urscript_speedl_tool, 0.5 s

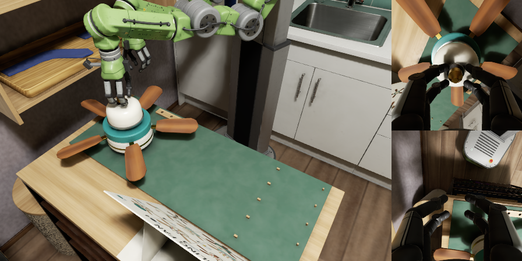R -267 648 1085, 0 100 0, 89 0 -45, 31, tips 18 -24 146, 18 23 146, -18 23 146, -18 -23 146. L -262 570 763, 0 100 0, 8 0 100, 29, tips 19 23 147, 18 -22 147, -18 -23 147, -18 22 147. Base. Camera 786, -2 69 72, 100 3 0

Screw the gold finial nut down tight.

speedl(in_tool([-0.001, 0.000, 0.000, 0.00, 0.00, 0.00]), a=5) # right
rq_move(192) # right
set_thumb([0.000, 0.000, 0.000]) # right
set_index([0.000, 0.000, 0.000]) # right
set_middle([0.000, 0.000, 0.000]) # right
set_ring([0.000, 0.000, 0.000]) # right
speedl(in_tool([0.033, 0.000, -0.002, 0.00, 0.00, 0.08]), a=5) # left
rq_move(179) # left
set_thumb([-0.001, 0.005, -0.001]) # left
set_index([0.000, 0.005, -0.001]) # left
set_middle([0.000, 0.000, -0.001]) # left
set_ring([0.000, -0.001, 0.000]) # left
set_base([0.000, 0.000, 0.000])
